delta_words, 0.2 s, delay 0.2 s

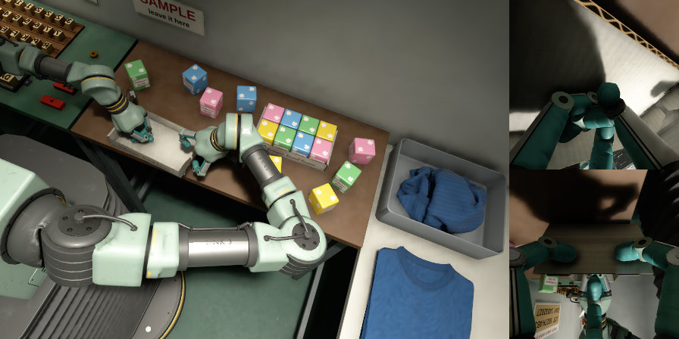R -89 840 458, -48 85 22, -75 -27 -60, 46, tips 0 -30 133, 28 17 134, -26 15 132. L -235 913 526, 39 90 -17, 78 -23 58, 35, tips 0 -32 99, -16 8 123, 15 21 106. Base. Camera 907, 8 90 44, 100 -9 0

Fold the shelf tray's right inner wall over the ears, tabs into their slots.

R left 18 up 7 away 14 tipnear 4 cw 9 tipleft 5 close 1t500500500i498499499m500500500 L left 3 down 19 near 2 tipnear 1 close 15t500523531i531472406m486484421 B500500500
